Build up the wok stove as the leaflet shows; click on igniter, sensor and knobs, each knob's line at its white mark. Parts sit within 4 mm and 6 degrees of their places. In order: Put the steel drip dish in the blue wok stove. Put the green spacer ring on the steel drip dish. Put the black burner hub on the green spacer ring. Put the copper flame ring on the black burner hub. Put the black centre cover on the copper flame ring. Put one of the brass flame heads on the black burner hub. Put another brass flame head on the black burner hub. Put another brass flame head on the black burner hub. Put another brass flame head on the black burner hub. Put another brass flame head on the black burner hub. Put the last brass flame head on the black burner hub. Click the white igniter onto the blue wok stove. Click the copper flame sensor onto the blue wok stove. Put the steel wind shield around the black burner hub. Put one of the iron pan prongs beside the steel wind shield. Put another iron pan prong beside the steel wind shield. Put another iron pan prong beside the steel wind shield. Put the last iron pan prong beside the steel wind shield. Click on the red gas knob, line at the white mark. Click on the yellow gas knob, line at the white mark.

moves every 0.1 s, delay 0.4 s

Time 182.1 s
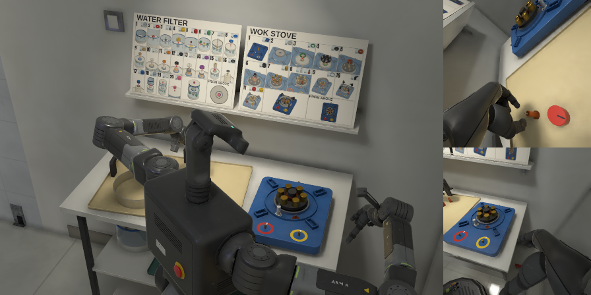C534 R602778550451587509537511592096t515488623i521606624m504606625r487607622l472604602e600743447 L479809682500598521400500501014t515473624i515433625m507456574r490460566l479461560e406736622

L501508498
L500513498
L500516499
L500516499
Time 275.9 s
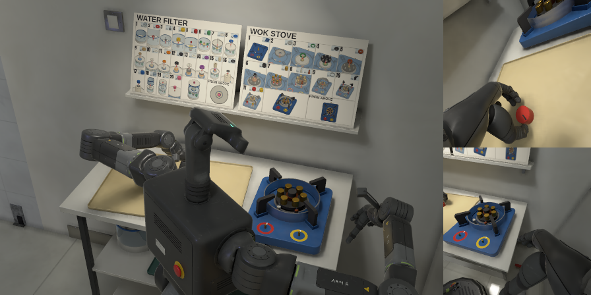C534 R602778549451587509537511592096t515488623i521606624m504606625r487607622l472604602e600742447 L471817668500600500407500463047t515484624i523422626m506422625r490459566l479461559e396741612

hold
Lt500497500i500503500m500503500
Lt500492500i500509500m500508500
Lt500488500i500512500m500512500
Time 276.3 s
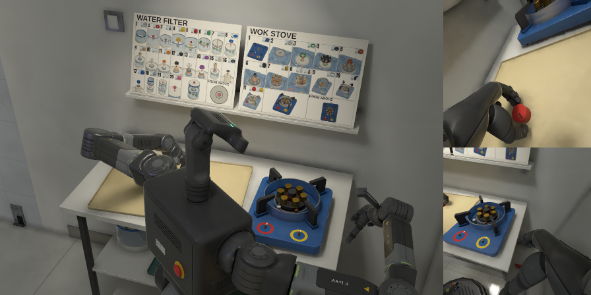C534 R602778549451587509537511592096t515488623i521606624m504606625r487607622l472604602e600742447 L471821668500600500407500463047t515484624i523422626m506422625r490459566l479461559e397741613

Lt500489500i500513500m500512500
Lt500501500i500502500m500501500
Lt501490498i499504498m500502498r500500498l500500499
L500500499t502479494i499508497m500506496r500500497l500500497
Lt503473492i499512496m500510496
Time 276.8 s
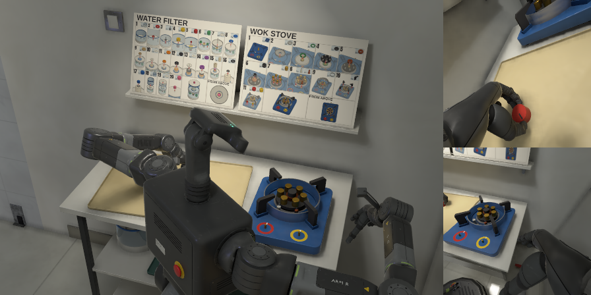C534 R602778549451587509537511592096t515488623i521606624m504606625r487607622l472604602e600742447 L471821668500600500407500463033t515478625i524431626m506430626r490459566l479461559e397741613

Lt503475492r500500497l501500497
Lt503475492i498515496m499513496r500500497
Ll501499498
Lr500500497l500500498
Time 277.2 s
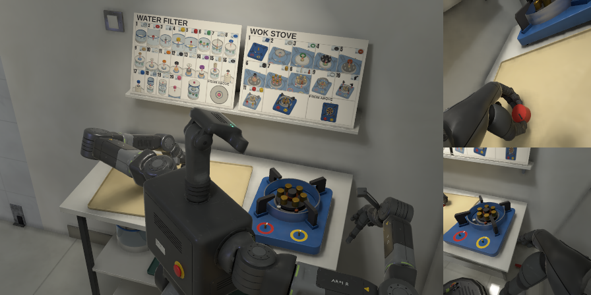C534 R602778549451587509537511592096t515488623i521606624m504606625r487607622l472604602e600742447 L471821668500600500407500463031t515476624i524431626m506431625r490459564l479461557e397741613

hold
Lt503474492r500499497l500500498
L501494499500501500500t504466488i497518494m500515494r500499497l500499498
L502486498t505464487i497519494m500516494
L505479494500505500500t505464486r500499498l500499499
